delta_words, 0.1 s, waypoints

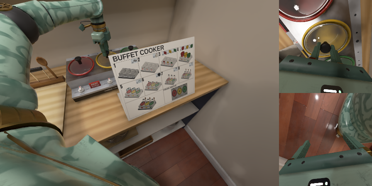R 276 901 -246, -13 97 -22, -87 0 49, 110. L -202 303 572, 0 100 1, 19 -1 98, 31. Base. Head 30 50. Camera 1309, 0 77 64, 100 0 0

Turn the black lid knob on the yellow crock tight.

R left 1 down 1 tipaway 0 L down 2 cw 25 close 31 B499500500 E497500
